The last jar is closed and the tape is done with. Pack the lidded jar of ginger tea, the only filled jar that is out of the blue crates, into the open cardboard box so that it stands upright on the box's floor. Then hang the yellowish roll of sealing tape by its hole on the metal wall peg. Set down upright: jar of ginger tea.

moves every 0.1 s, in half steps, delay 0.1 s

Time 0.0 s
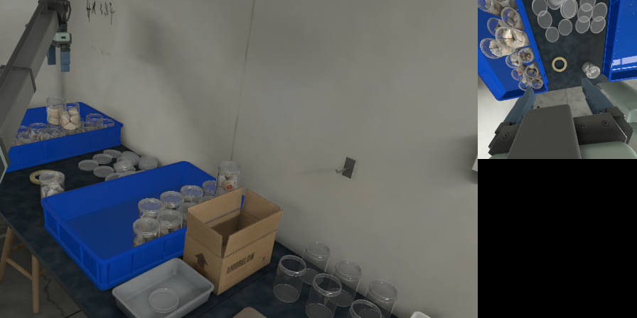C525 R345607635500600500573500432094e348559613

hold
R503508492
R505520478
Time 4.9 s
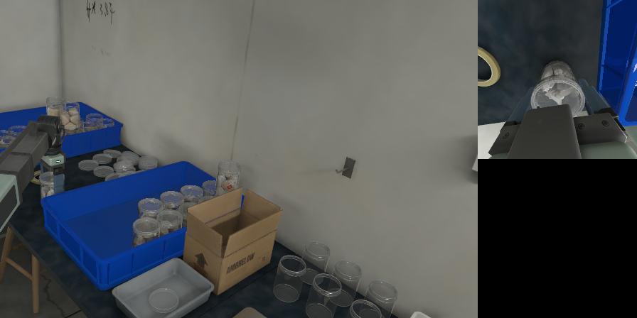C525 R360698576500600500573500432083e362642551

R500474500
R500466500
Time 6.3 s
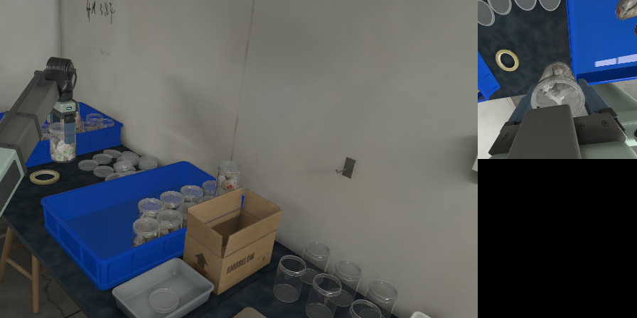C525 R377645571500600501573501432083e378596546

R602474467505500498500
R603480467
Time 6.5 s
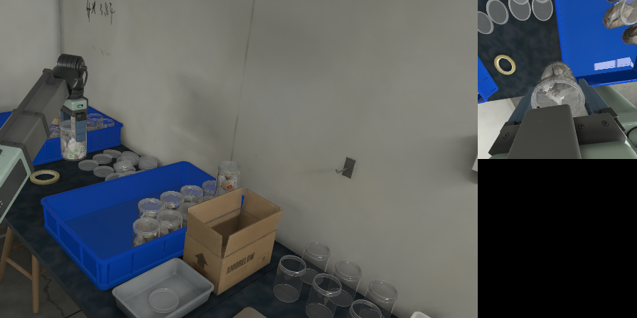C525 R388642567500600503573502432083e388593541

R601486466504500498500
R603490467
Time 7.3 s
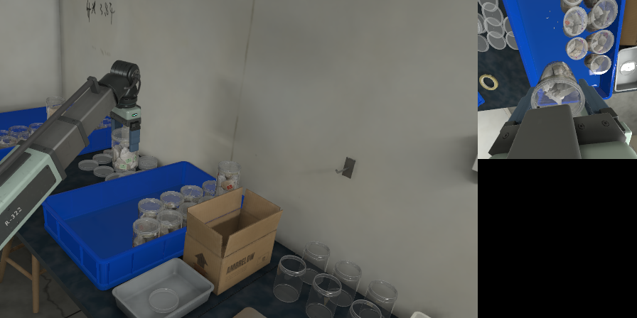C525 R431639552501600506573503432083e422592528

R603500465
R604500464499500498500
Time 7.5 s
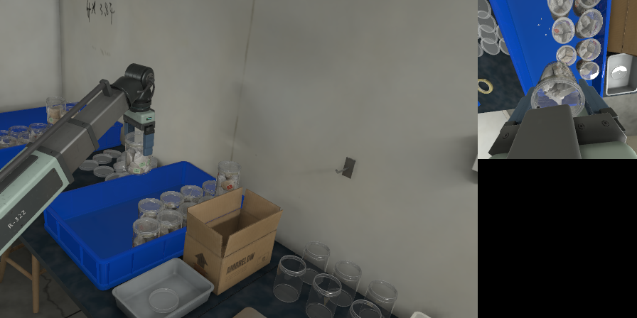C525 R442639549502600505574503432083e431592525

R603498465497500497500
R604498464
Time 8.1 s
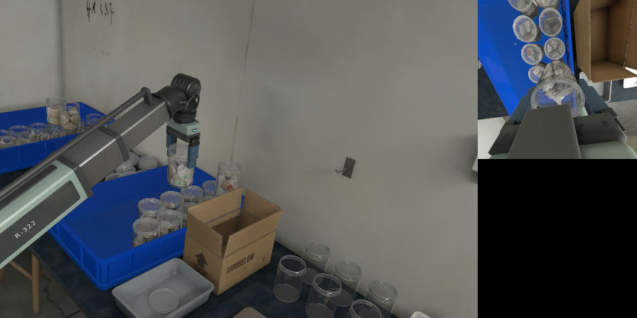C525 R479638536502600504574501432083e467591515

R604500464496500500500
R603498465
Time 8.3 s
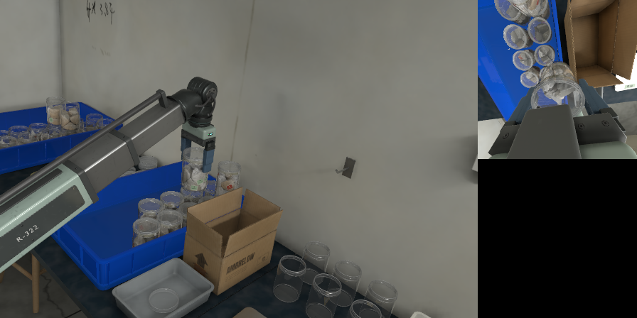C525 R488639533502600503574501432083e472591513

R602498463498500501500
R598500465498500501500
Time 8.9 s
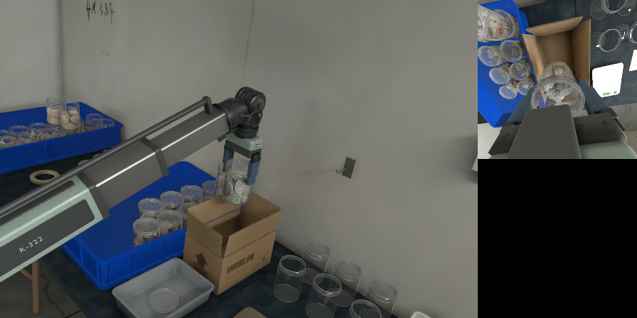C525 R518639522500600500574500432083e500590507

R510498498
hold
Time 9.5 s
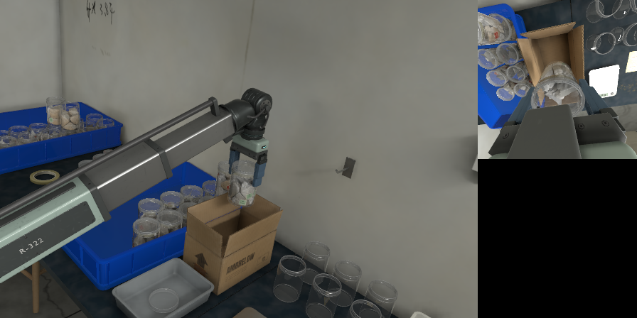C525 R521638521500600500574500432083e503590506

R499538503
R499560503
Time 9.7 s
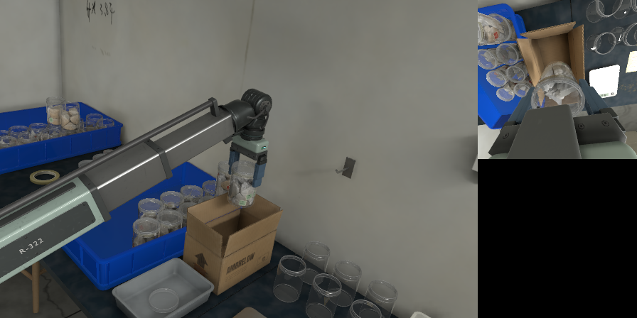C525 R521641521500600500573500432083e503594506

R499578503
R498584501
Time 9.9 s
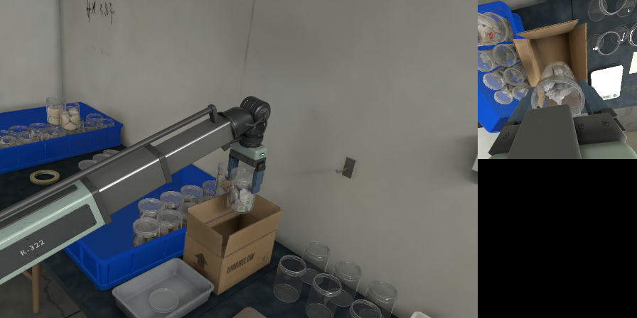C525 R521649521500600500573500432083e503601506

R500590500
R500586500
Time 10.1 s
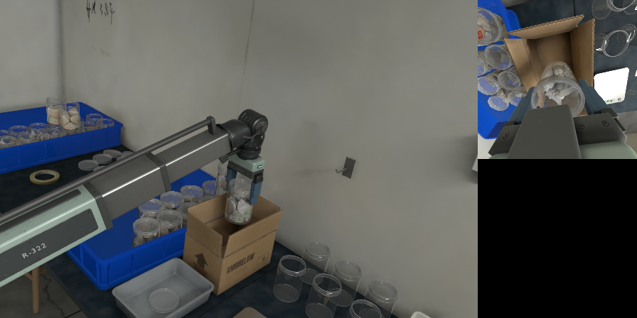C525 R521656521500600500573500432083e502606506

R500588500
R500590500
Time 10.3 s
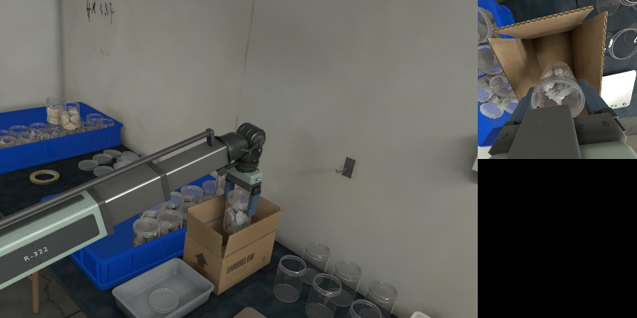C525 R521668521500600500573500432083e502619506

R500588500
R500582500
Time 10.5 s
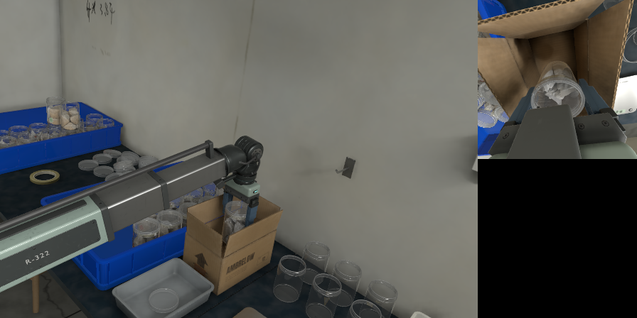C525 R521678521500600500573500432083e502627506

R500574500
R500556500
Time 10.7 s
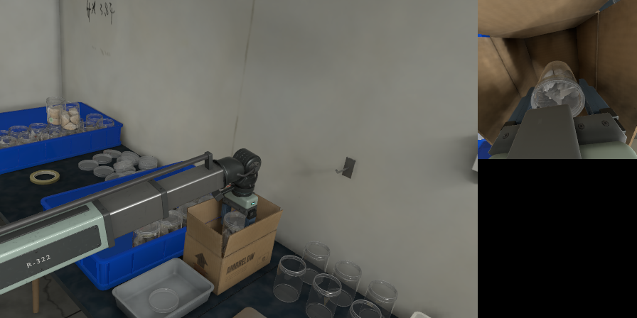C525 R521687521500600500573500432083e502635506

R500538500
R500524500
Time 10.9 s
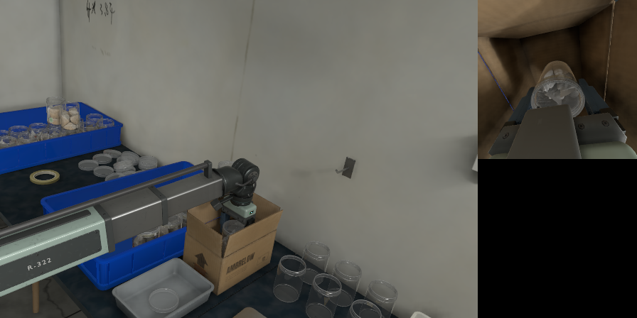C525 R521693521500600500573500432083e502639505

R500518500500500500511
R500512500
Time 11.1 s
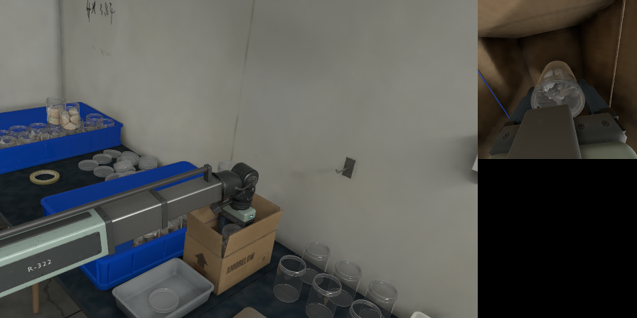C525 R521695521500600500573500432083e502640505

hold
hold
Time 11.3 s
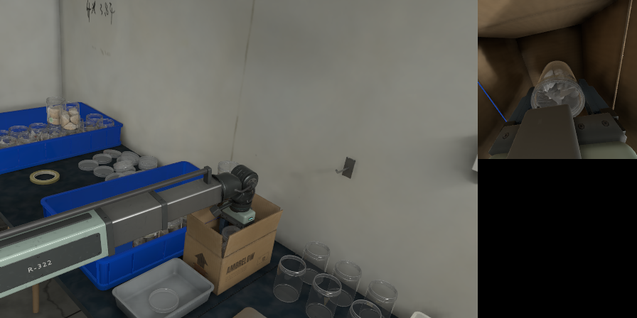C525 R521696521500600500573500432083e502641505

hold
hold
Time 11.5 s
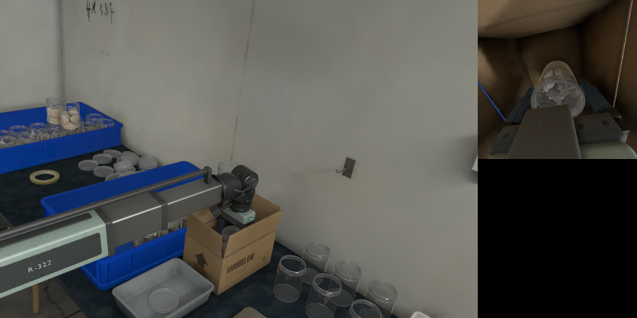C525 R521696521500600500573500432094e502641505

hold
hold
R500478500
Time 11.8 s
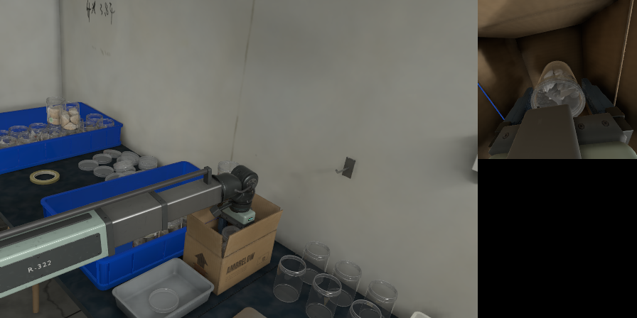C525 R521696521500600500573500432094e502641505

R500454500
R500426500
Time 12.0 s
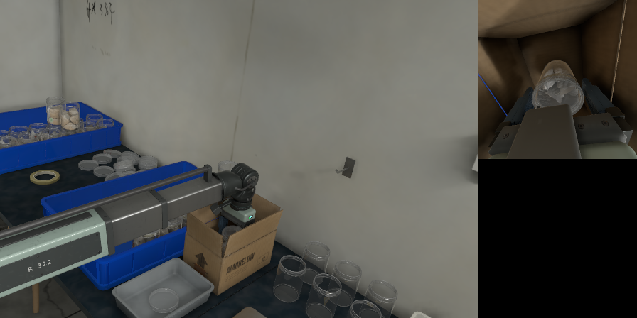C525 R521693521500600500573500432094e502639505

R500408500
R500394500
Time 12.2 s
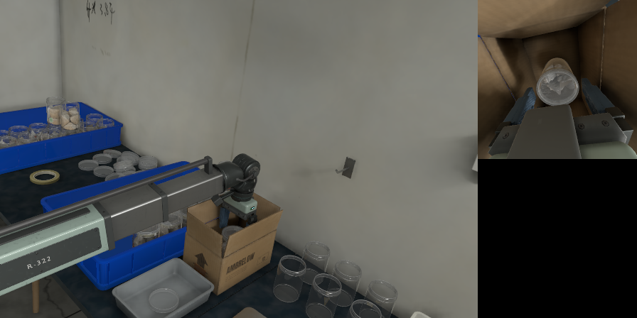C525 R521681521500600500573500432094e502628506

R498390501
R485394507
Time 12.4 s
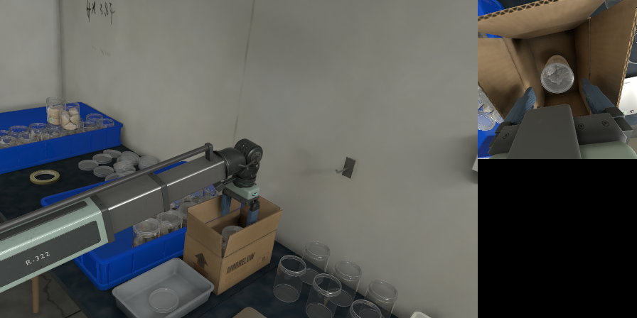C525 R521669521500600500573500432094e502617506

R468404517500500500460
R441430531500500500460
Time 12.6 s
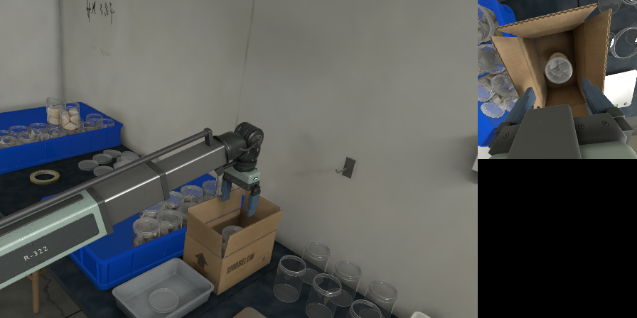C525 R519661522500600500573500432094e501612506

R418454541500500500460
R406482549
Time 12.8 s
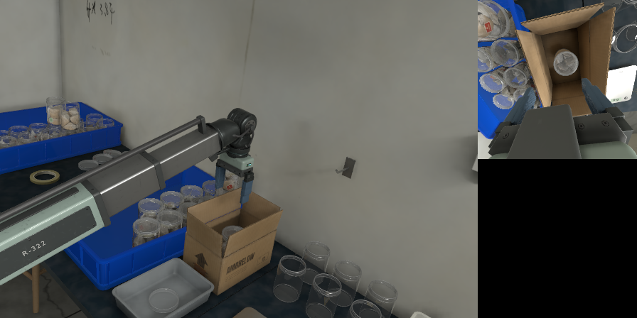C525 R509653527501600500573499432094e491603511

R400496551
R400506551501500502460
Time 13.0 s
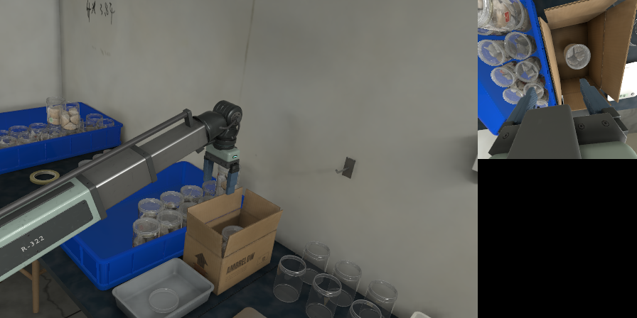C525 R501652532501600500573499432082e486603513

R402508551501500502464
R402510551
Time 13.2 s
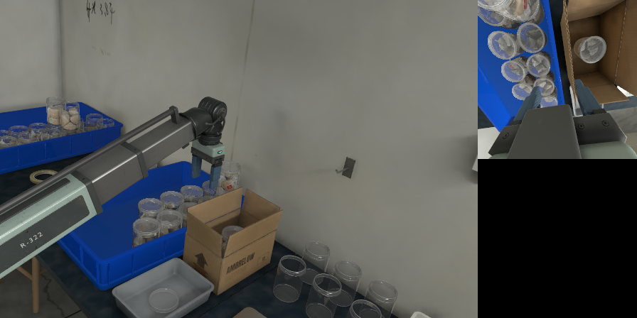C525 R487653539500600500573500432060e472604520

R402512551
R400512551
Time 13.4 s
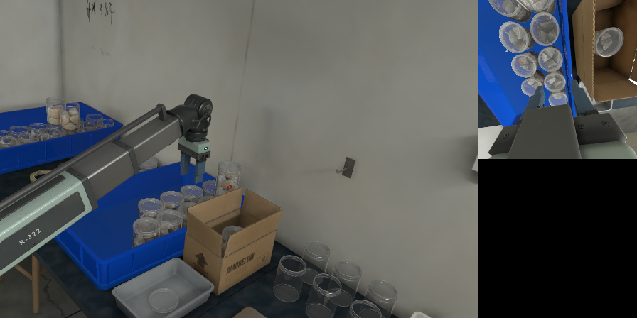C525 R476655544500600500573500432047e462605525

R400510551
R402510551
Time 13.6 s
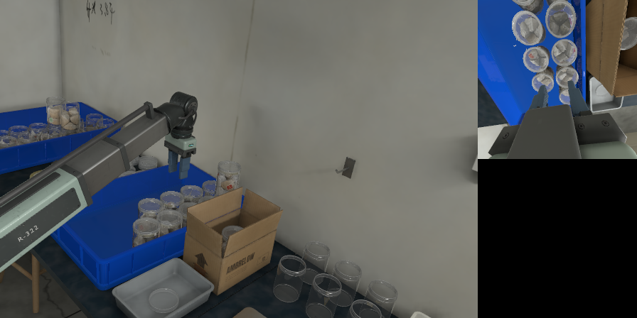C525 R468655548501600500573500432042e457605527

R400512551
R402512551
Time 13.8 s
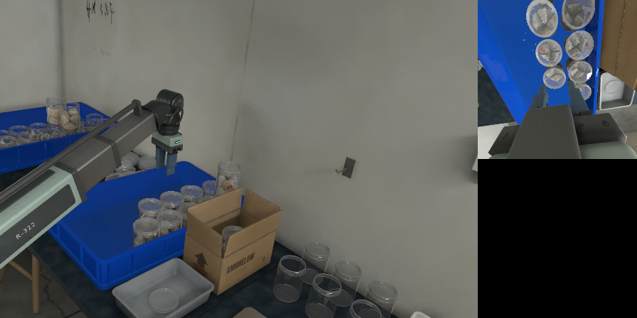C525 R457657554501600500573500432042e448606532

R402510551
R404508550
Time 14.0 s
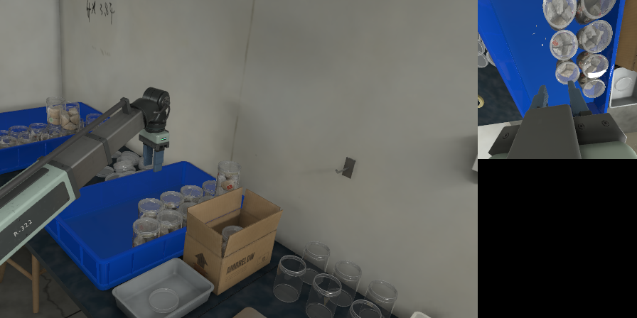C525 R447658560501600500573499432042e438608537

R400510551
R403510548
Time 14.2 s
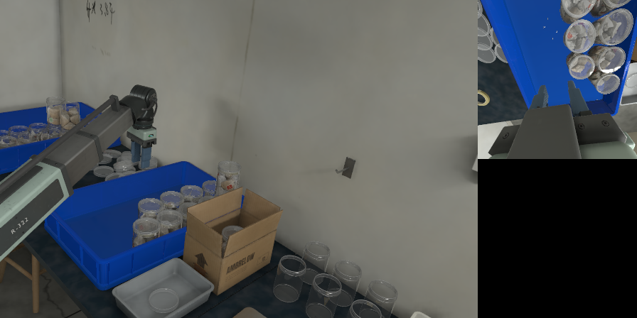C525 R433659567500600500573500432042e424609544

R402510551
R400510551
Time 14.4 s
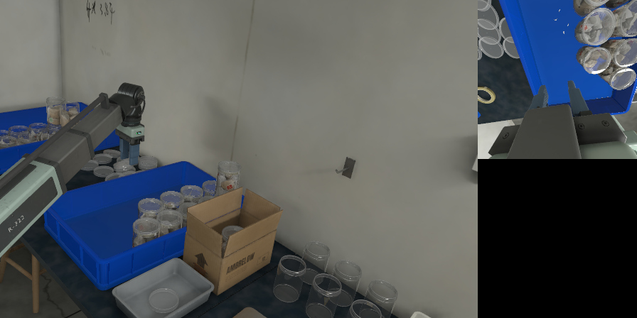C525 R425660571501600500573500432042e420609546

R402510551
R400512551
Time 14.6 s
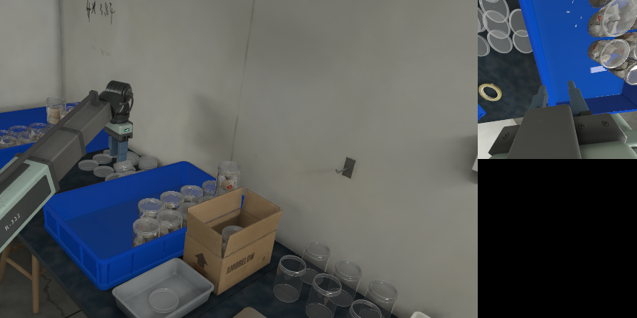C525 R411661578501600500573500432042e406611554

R402510551
R402510551
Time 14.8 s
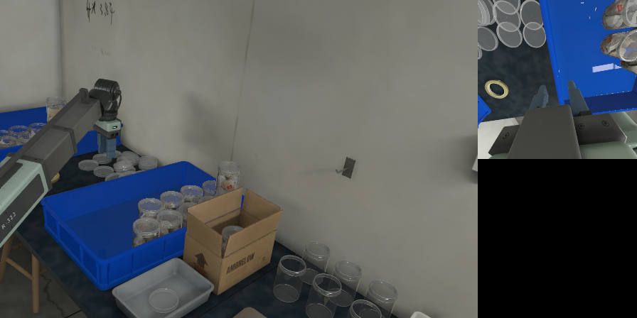C525 R400663583501600500573500432042e396612560

R402510551
R402512551
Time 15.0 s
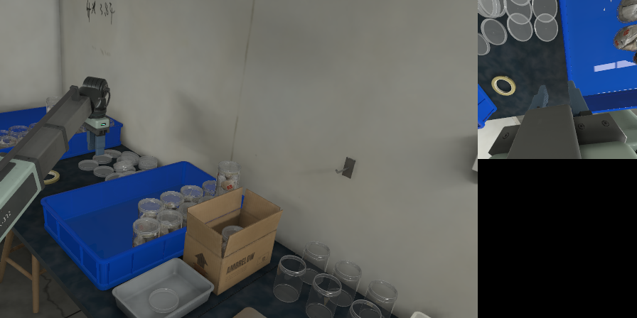C525 R389664589500600500573500432042e387613565

R402514551
R402520551
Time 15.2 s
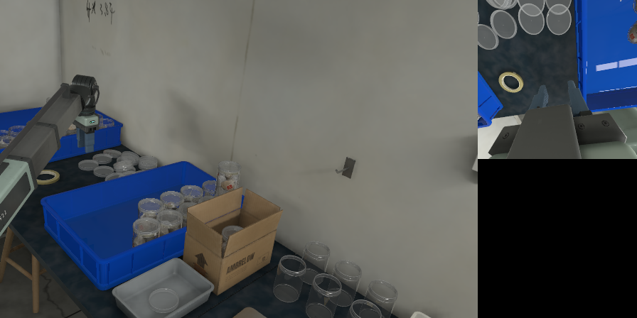C525 R379665594500600500573500432042e378614570

R403526548
R407536546
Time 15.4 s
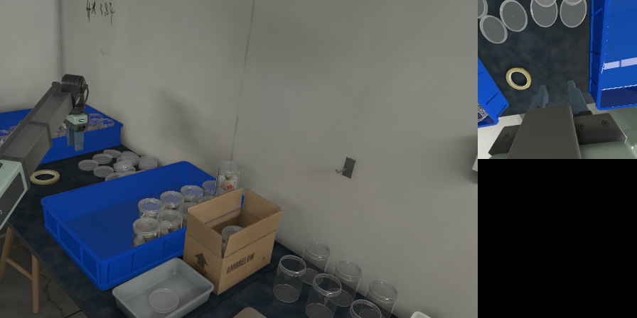C525 R371667599500600500573500432042e373615573

R409546547
R417558544
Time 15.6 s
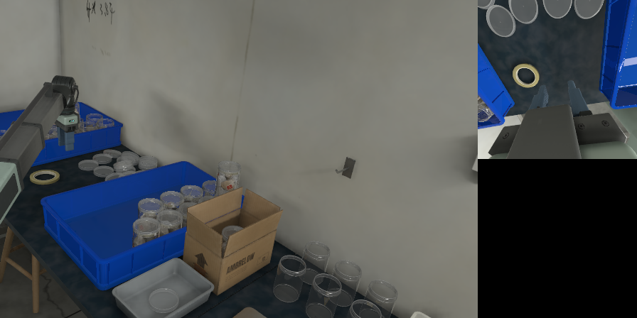C525 R358673605500600500573500432042e359620580

R425570538
R441584531
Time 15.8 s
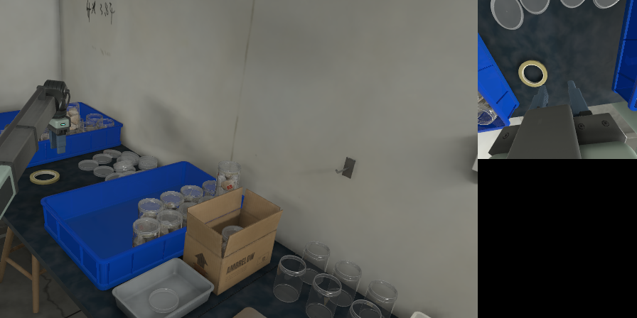C525 R350681609500600500573500432042e352627585

R452596524
R470598516
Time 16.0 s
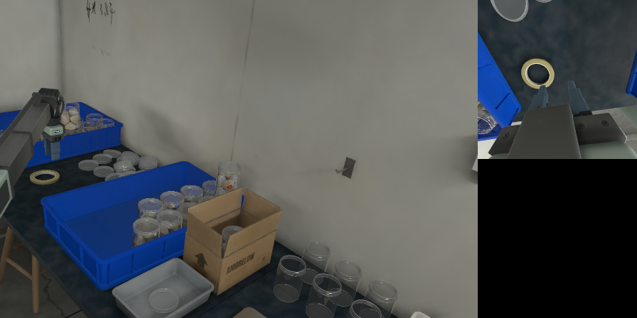C525 R344692612500600500573500432042e347636587

R484592507
R495572502
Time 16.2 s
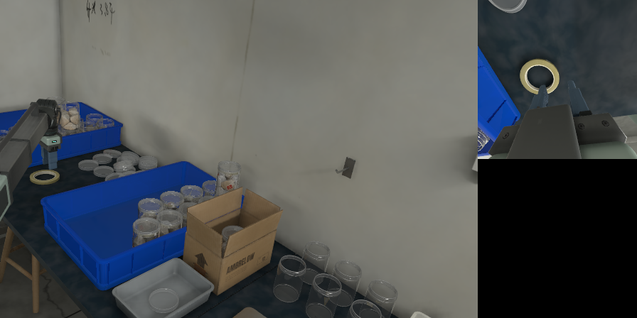C525 R343699613500600500573500432042e346641588

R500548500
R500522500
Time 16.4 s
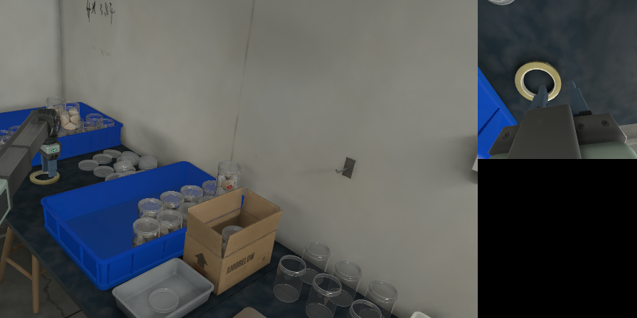C525 R342707613500600500573500432042e345650588

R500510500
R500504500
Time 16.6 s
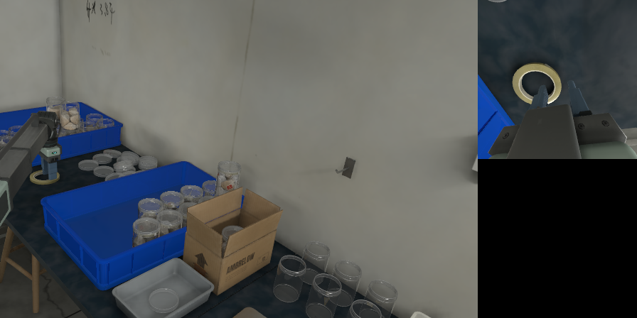C525 R342708613500600500573500432042e345651588

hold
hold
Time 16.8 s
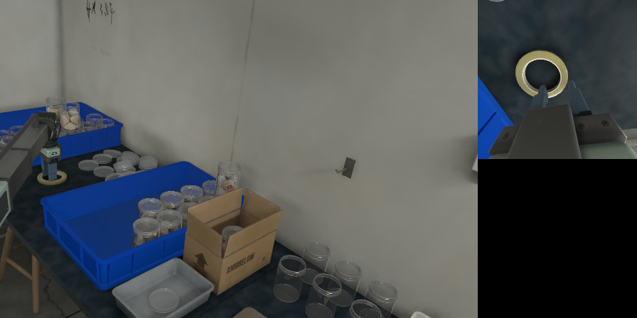C525 R342709613500600500573500432042e345652588

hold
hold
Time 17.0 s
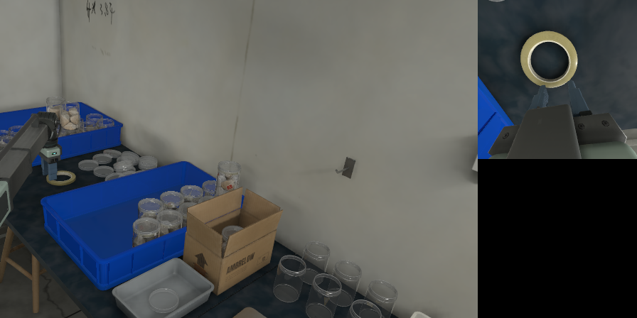C525 R342709613500600500573500432042e345652588

R519498503
R542496505
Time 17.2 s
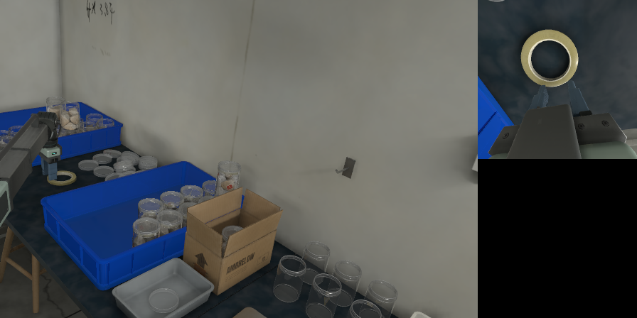C525 R342709613500600500573500432042e345652588

R563496509
R572498509
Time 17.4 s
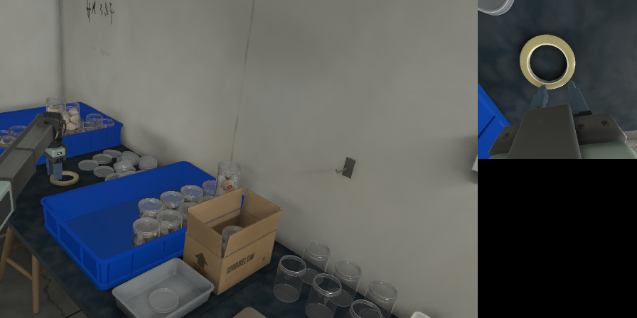C525 R350708614500600500573500432042e353651589

R562500507
R545500506
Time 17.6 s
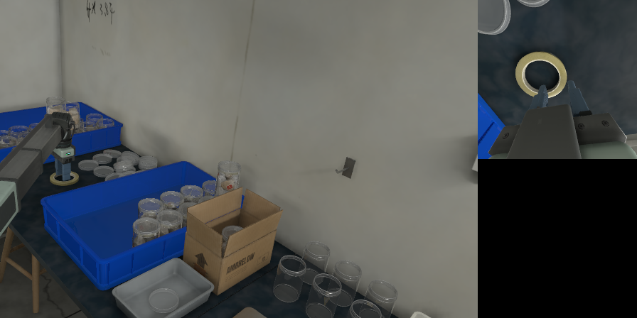C525 R357708615500600500573500432042e359651590

R524502505
hold
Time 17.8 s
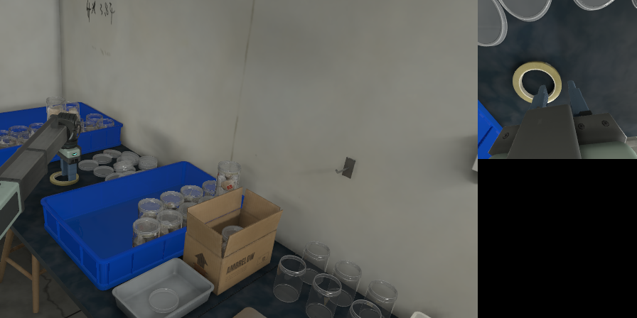C525 R360708616500600500573500432042e361651590

R503502501
hold
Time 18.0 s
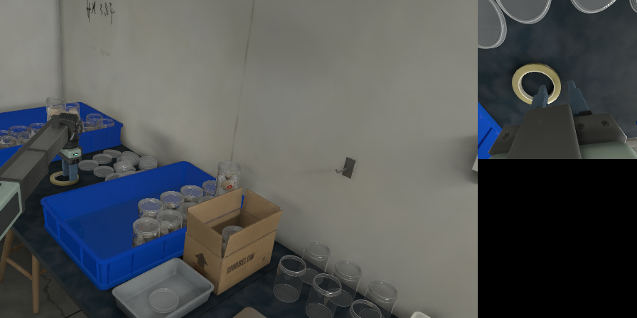C525 R361709616500600500573500432042e362652591

hold
hold
R498514501
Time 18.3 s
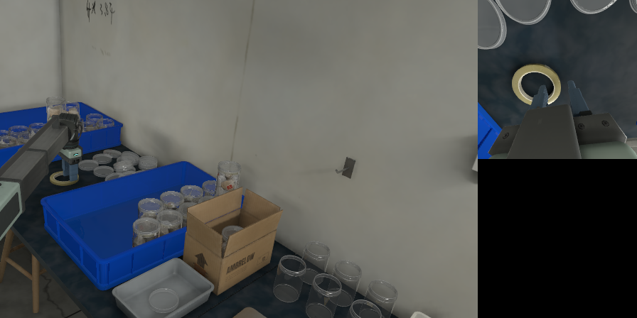C525 R361709616500600500573500432042e362652591

R498526501
R499530503
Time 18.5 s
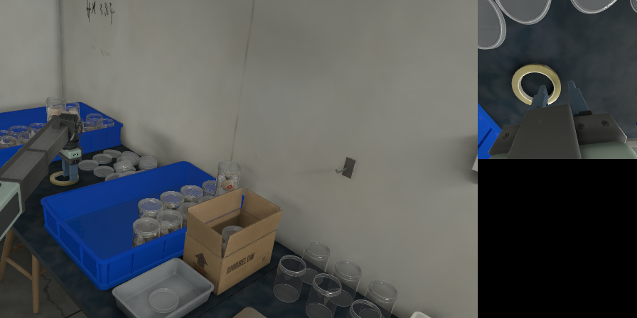C525 R361711616500600500573500432042e362654591

R499526503
R500518500
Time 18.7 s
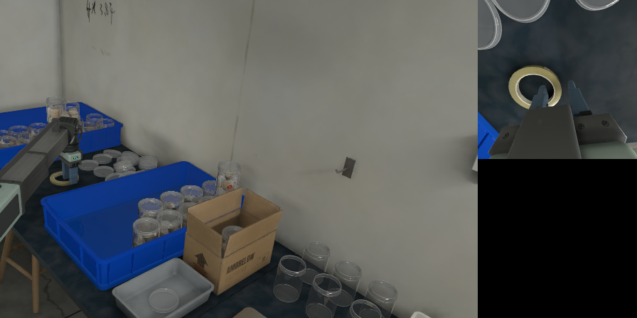C525 R360714616500600500573500432042e362657591

hold
hold
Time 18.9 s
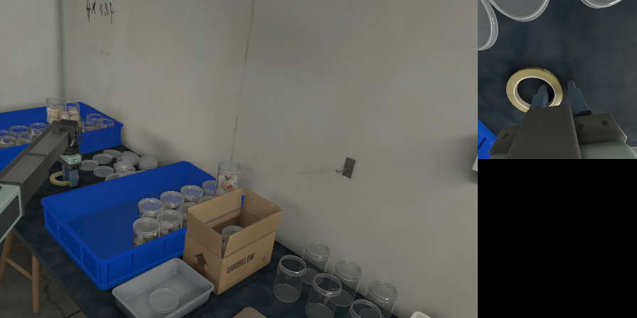C525 R360715616500600500573500432042e362657591

R500498500500500500470
hold
